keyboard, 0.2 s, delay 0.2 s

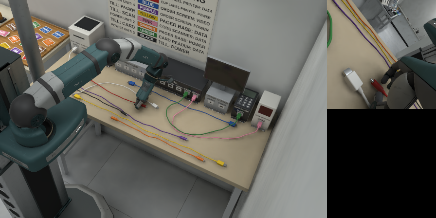R -30 1187 1096, -15 98 8, -51 -1 -86, 12, tips 17 28 106, 18 66 108, 6 43 74. Base. Camera 2039, 5 74 67, 100 -6 0

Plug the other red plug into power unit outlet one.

> f1 w1
